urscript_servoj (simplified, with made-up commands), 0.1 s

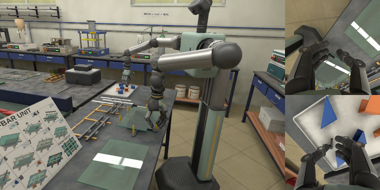R joints 89 66 -116 62 -64 14 43, 500 -611 906, 3 3 -100, 69 72 4, 15, tips 0 -17 145, 23 16 146, 0 15 147, -23 15 147. L joints 107 72 -118 121 -77 -2 -32, 410 375 990, -1 1 -100, 98 18 -1, 20, tips 0 20 144, 23 -18 146, 0 -18 146, -23 -19 146. Torso joints 828. Base. Camera 601 1156 1456, -14 -92 -36, -99 14 3
right: servoj([1.5462, 1.1561, -2.0234, 1.0863, -1.1087, 0.2403, 0.7502])
right: rq_move(224)
right: set_thumb([0.000, -0.017, 0.145])
right: set_index([0.023, 0.016, 0.146])
right: set_middle([0.000, 0.015, 0.147])
right: set_ring([-0.023, 0.015, 0.147])
left: servoj([1.8604, 1.2498, -2.0612, 2.1072, -1.3487, -0.0325, -0.5571])
left: rq_move(214)
left: set_thumb([0.000, 0.020, 0.144])
left: set_index([0.023, -0.018, 0.146])
left: set_middle([0.000, -0.018, 0.146])
left: set_ring([-0.023, -0.019, 0.146])
set_torso([0.828])
set_base([0.000, 0.000, 0.0000])

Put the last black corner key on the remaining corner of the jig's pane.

right: servoj([1.5431, 1.1552, -2.0234, 1.0843, -1.1060, 0.2412, 0.7497])
right: rq_move(225)
right: set_index([0.023, 0.015, 0.147])
right: set_middle([0.000, 0.016, 0.147])
right: set_ring([-0.023, 0.016, 0.147])
left: rq_move(215)
left: set_ring([-0.023, -0.018, 0.146])
set_base([0.000, 0.000, 0.0002])
